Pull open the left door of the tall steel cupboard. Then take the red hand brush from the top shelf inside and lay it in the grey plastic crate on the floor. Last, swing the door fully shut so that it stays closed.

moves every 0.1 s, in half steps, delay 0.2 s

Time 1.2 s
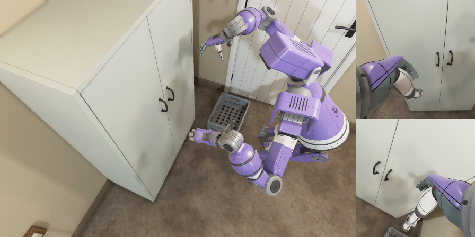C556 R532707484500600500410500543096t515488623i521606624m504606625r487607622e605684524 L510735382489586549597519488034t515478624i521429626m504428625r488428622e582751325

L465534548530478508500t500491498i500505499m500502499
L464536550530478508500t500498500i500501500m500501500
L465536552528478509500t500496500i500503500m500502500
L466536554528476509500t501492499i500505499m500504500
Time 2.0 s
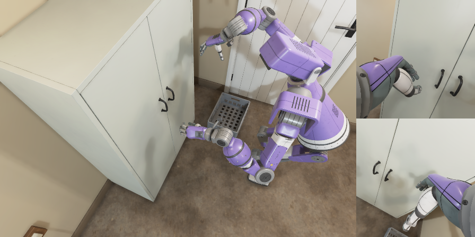C556 R532707484500600500410500543096t515488623i521606624m504606625r487607622e605684524 L494749404461556573592526530022t516470624i521435625m504433625r488431622e586776345

L478526550528474505500
L479526551528474505500e527536611
L476524551528476505500e522524594
L474524552528476505500e517514585
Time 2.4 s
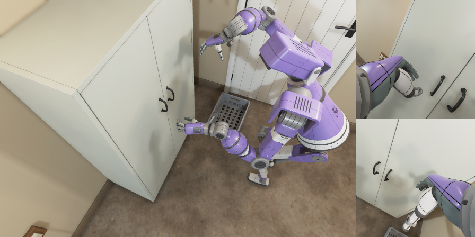C556 R532707484500600500410500543096t515488623i521606624m504606625r487607622e605684524 L489753413447541574585522549028t515475624i521432625m504432625r488431622e590787368

L473522550527476503500e513508583
L471522554527476503500e509500585
L468520553527478503500e501494582
L468516548522482501500e493490568
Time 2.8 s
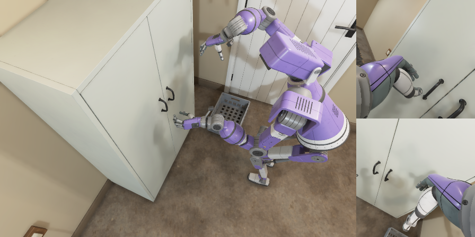C556 R532707484500600500410500543096t515488623i521606624m504606625r487607622e605684524 L482758426432522570573511568028t515475624i521431625m504432625r488431622e593791387

L467512540514486501500e485488550
L467508535510490501500e478486534
L467506531505496501500e471488517
L468504528503498501500e466488506
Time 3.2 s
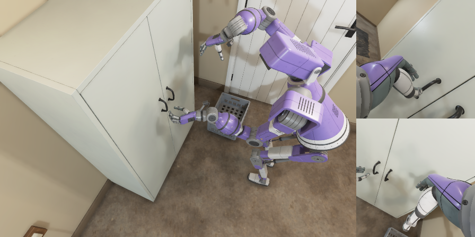C556 R532707484500600500410500543096t515488623i521606624m504606625r487607622e605684524 L475761435423511563564501577028t515475624i521431625m504432625r488431622e592789401

L467506526e462486499
L468504525e462484494
L471504521e463486491
L478504517e470488492
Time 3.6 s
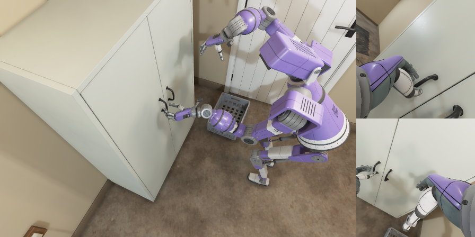C556 R532707484500600500410500543096t515488623i521606624m504606625r487607622e605684524 L469761441422509562563500578028t515475624i521432625m504432625r488431622e585786403

L485502511e479492491
L493500504e487496494
Le495498496
hold
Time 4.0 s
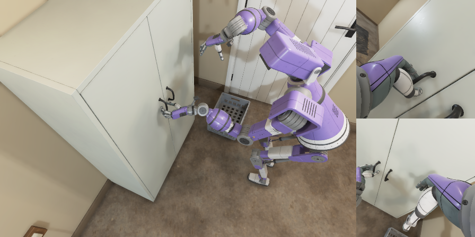C556 R532707484500600500410500543096t515488623i521606624m504606625r487607622e605684524 L464762445422510562562500578028t515475624i521432625m504432625r488431622e579783402

hold
L500502500t500499500i500501500r500501500
L498500501t500494500i500505500m500505500r500505500
Le492498491
Lt500495500i500505500m500505500r500505500
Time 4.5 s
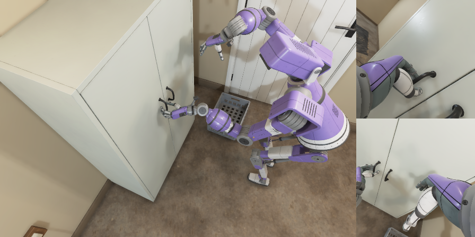C556 R532707484500600500410500543096t515488623i521606624m504606625r487607622e605684524 L463762445422510562563500578028t515475624i521432625m504432625r488431622e578783401

Lt500496500i500505500m500505500r500505500
Lt500496500i500505500m500505500r500505500
Lt500496500i500505500m500505500r500505500
Lt500496500i500506500m500505500r500505500
